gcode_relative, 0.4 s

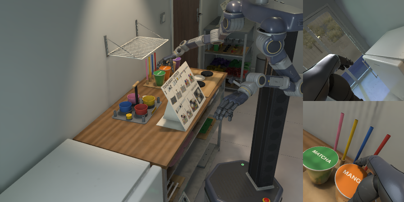R 408 -670 92, 27 24 -93, 90 -41 16, 96, tips 14 -17 121, 21 110 123, 4 112 125, -10 40 66, -21 40 59. L 360 388 287, 43 25 -87, -75 -43 -50, 96, tips 15 12 123, 21 -106 124, 4 -106 125, -13 -107 122, -28 -104 102. Base. Camera 828 1459 1009, -12 -87 -48, -99 16 -5

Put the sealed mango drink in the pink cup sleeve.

T1 G91 G1 X-0.3 Y0.0 Z0.1 A0.0 B0.0 C0.0 S84.4
T1 M100 (thumb) 1.4 11.3 3.1
T1 M100 (index) 2.6 -8.5 2.0
T1 M100 (middle) 2.5 -18.2 0.7
